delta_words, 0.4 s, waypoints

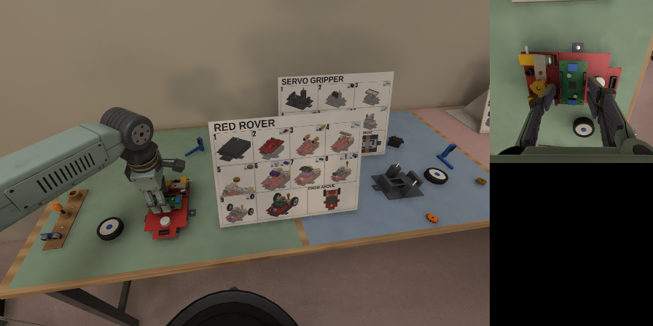R -229 489 354, -2 100 7, 14 7 -99, 55. Base. Head -8 45. Camera 572, 0 71 71, 100 0 0

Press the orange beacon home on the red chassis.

R left 75 up 31 tipaway 17 ccw 16 tipleft 10 close 23 B500500500
